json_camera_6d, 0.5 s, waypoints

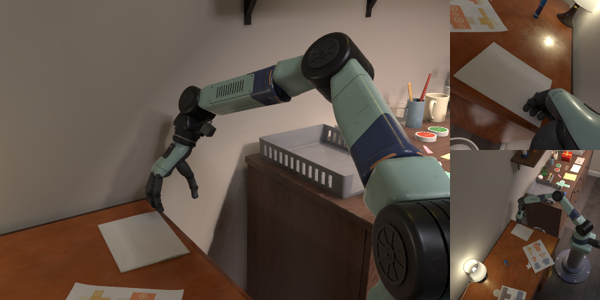R -116 121 1088, 20 93 31, -88 31 -36, 76, tips 15 2 125, 21 92 125, 4 93 126, -13 93 121, -28 94 107. Camera 1278, -1 -94 -34
{"arm": {"position": [-0.116, 0.121, 1.088], "rotation": [0.427, 0.203, -0.881, -0.883, 0.305, -0.358], "gripper": 0.076, "thumb": [0.015, 0.002, 0.125], "index": [0.021, 0.092, 0.125], "middle": [0.004, 0.093, 0.126], "ring": [-0.013, 0.093, 0.121], "little": [-0.028, 0.094, 0.107]}}

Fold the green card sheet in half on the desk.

{"arm": {"position": [-0.078, 0.090, 1.030], "rotation": [0.441, 0.234, -0.866, -0.887, 0.257, -0.383], "gripper": 0.080, "thumb": [0.015, -0.001, 0.125], "index": [0.021, 0.095, 0.125], "middle": [0.004, 0.094, 0.126], "ring": [-0.013, 0.094, 0.121], "little": [-0.028, 0.095, 0.107]}}
